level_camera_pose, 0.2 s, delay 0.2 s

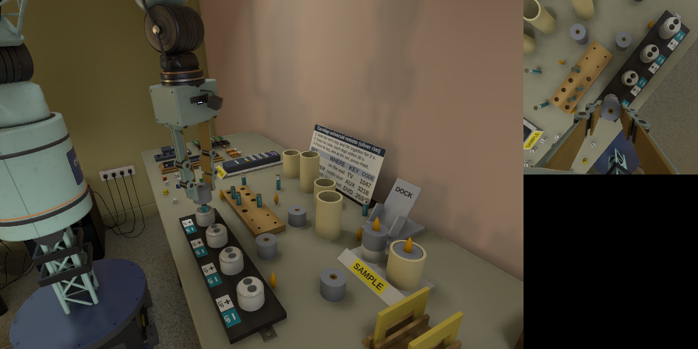R -167 312 630, 0 100 0, -56 0 -83, 45. Base. Camera 430, -2 42 91, 100 6 0
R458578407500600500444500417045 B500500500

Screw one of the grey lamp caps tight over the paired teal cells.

R458579407500600500445500417042
